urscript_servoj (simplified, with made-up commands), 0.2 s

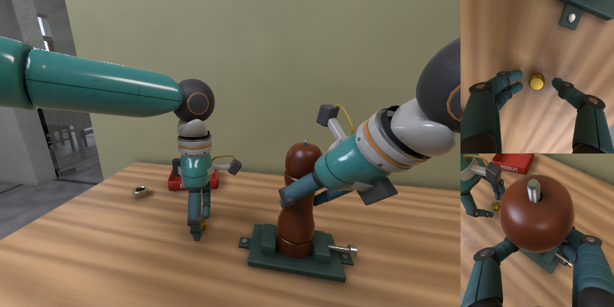R joints 58 34 -50 107 41 -67 118, 515 25 115, 48 46 -75, 70 -71 1, 37, tips 0 -27 145, 12 28 147, -12 27 146. L joints 70 49 -67 83 77 -80 68, 513 211 23, -1 0 -100, -93 -36 1, 47, tips 0 33 145, 12 -32 146, -12 -32 147. Torso joints 477. Base. Head 20 19. Camera 196 31 292, 89 32 -33, 34 -94 0
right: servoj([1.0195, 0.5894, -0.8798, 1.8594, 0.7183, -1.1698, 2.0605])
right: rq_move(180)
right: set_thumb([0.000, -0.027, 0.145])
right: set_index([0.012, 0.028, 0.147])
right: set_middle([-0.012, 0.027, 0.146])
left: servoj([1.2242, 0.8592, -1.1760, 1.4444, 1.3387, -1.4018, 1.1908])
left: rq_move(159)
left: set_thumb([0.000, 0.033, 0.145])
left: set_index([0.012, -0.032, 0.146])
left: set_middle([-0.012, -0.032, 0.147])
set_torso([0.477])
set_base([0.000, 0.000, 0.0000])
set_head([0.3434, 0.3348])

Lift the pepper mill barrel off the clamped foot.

right: servoj([1.0413, 0.5954, -0.8610, 1.8781, 0.7426, -1.2011, 2.0664])
right: rq_move(210)
right: set_thumb([0.000, -0.008, 0.139])
right: set_index([0.012, 0.013, 0.143])
right: set_middle([-0.012, 0.013, 0.143])
left: servoj([1.2445, 0.8817, -1.1549, 1.4802, 1.3617, -1.4331, 1.1953])
left: rq_move(158)
left: set_thumb([0.000, 0.034, 0.145])
left: set_middle([-0.012, -0.033, 0.147])
set_base([0.000, 0.000, 0.0001])
